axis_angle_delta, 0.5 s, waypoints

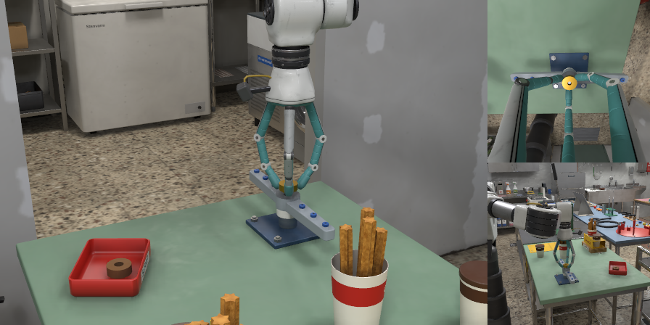R 419 -112 85, 0 0 -100, -37 -93 0, 28, tips 0 -20 200, 19 10 200, -17 10 200. Base. Camera 784 868 522, -26 -90 -36, -96 28 -1

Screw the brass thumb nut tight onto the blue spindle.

position: 0.0 0.0 -0.1; rotation: 0.00 0.00 -1.00 48.9; gripper: 1.1; thumb: 0.0 1.0 -0.3; index: -1.5 -0.8 -0.5; middle: 1.2 -0.8 -0.4
